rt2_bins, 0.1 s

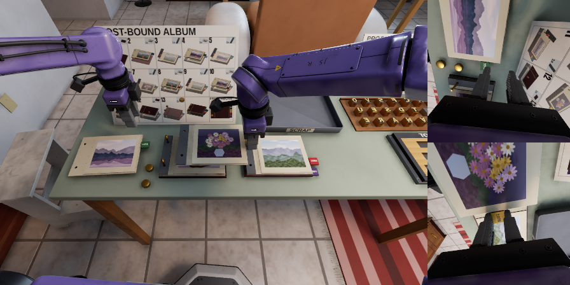R 482 -75 80, 1 -11 -99, 100 8 0, 23. L 525 271 102, 0 0 -100, 100 8 0, 33. Base. Head 4 53. Camera 124 5 545, 60 4 -80, 7 -100 0

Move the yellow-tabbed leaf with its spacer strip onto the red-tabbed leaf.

0 129 119 128 128 128 128 219 128 128 128 128 128 128 165 128 128 128 128 128
